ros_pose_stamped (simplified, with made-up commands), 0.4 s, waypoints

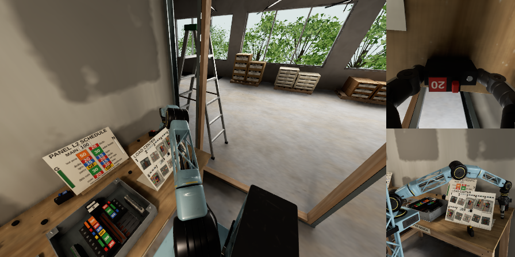R 754 -587 45, 6 1 -100, 99 14 6, 69, tips 0 -47 176, 30 107 170, 0 45 178, -30 107 170. Base. Camera -12 128 836, 44 -70 -56, -84 -53 0
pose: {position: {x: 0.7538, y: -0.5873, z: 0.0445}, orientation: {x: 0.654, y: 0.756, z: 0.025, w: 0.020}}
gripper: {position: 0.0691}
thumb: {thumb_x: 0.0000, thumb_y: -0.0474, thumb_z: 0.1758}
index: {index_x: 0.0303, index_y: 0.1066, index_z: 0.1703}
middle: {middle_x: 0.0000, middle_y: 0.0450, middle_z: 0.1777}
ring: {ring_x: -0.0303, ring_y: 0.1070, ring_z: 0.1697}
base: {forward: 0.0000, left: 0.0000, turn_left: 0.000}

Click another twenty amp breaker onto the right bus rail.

pose: {position: {x: 0.7552, y: -0.5608, z: 0.1263}, orientation: {x: 0.685, y: 0.728, z: 0.025, w: 0.022}}
gripper: {position: 0.0543}
thumb: {thumb_x: 0.0000, thumb_y: -0.0179, thumb_z: 0.1690}
index: {index_x: 0.0303, index_y: 0.0985, index_z: 0.1749}
middle: {middle_x: 0.0000, middle_y: 0.0020, middle_z: 0.1648}
ring: {ring_x: -0.0303, ring_y: 0.0956, ring_z: 0.1760}
